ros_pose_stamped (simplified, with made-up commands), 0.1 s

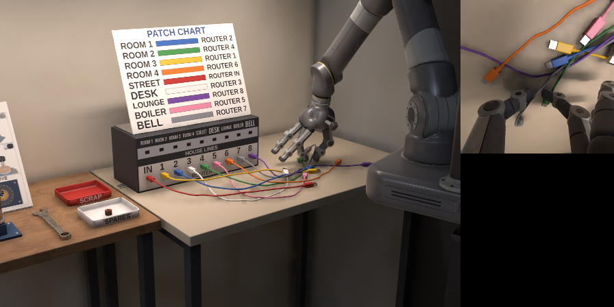R 536 -235 31, 16 -1 -99, 51 86 7, 15, tips 0 -20 176, 30 120 161, 0 18 178, -30 119 162. Base. Camera -402 1374 604, 59 -75 -29, -78 -62 0
pose: {position: {x: 0.5357, y: -0.2352, z: 0.0311}, orientation: {x: 0.265, y: 0.961, z: 0.017, w: 0.076}}
gripper: {position: 0.0151}
thumb: {thumb_x: 0.0000, thumb_y: -0.0203, thumb_z: 0.1757}
index: {index_x: 0.0303, index_y: 0.1198, index_z: 0.1614}
middle: {middle_x: 0.0000, middle_y: 0.0181, middle_z: 0.1779}
ring: {ring_x: -0.0303, ring_y: 0.1187, ring_z: 0.1618}
base: {forward: 0.0000, left: 0.0000, turn_left: 0.000}

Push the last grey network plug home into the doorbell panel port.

pose: {position: {x: 0.5357, y: -0.2353, z: 0.0465}, orientation: {x: 0.265, y: 0.961, z: 0.017, w: 0.076}}
gripper: {position: 0.0207}
thumb: {thumb_x: 0.0000, thumb_y: -0.0229, thumb_z: 0.1757}
index: {index_x: 0.0303, index_y: 0.1240, index_z: 0.1577}
middle: {middle_x: 0.0000, middle_y: 0.0204, middle_z: 0.1781}
ring: {ring_x: -0.0303, ring_y: 0.1242, ring_z: 0.1570}
base: {forward: -0.0002, left: 0.0000, turn_left: 0.000}
